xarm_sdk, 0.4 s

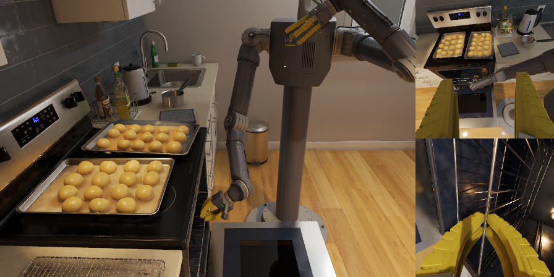R 627 -344 576, 19 -73 -65, 17 -63 76, 0. L 376 -23 1344, 22 -77 -60, -96 -28 0, 110. Camera 1669 89 1550, -84 -31 -45, -33 94 -5
right.set_servo_cartesian([627.3, -343.7, 576.5, 130.8, 0.2, 14.6])
right.set_gripper_position(0)
left.set_servo_cartesian([376.1, -22.7, 1343.9, 179.6, -53.1, -73.2])
left.set_gripper_position(849)

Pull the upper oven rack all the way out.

right.set_servo_cartesian([605.1, -256.5, 574.9, 133.9, 0.0, 14.6])
